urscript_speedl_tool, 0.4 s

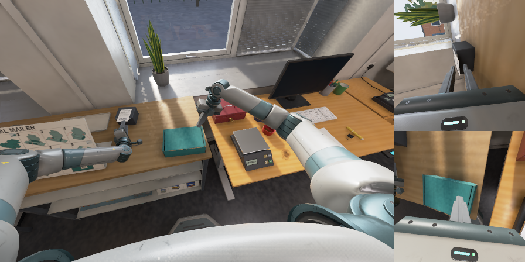R 12 616 524, -37 93 -5, 92 37 13, 0. L -463 674 574, -35 21 91, 8 98 -19, 25. Base. Head -9 52. Camera 756, 0 79 61, 100 0 0

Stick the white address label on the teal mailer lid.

speedl(in_tool([0.001, 0.001, 0.001, 0.00, 0.00, 0.00]), a=5) # right
rq_move(255) # right
speedl(in_tool([-0.001, -0.008, 0.068, 0.00, 0.00, 0.00]), a=5) # left
rq_move(204) # left
set_base([0.000, 0.000, 0.000])
set_head([0.00, 0.00])
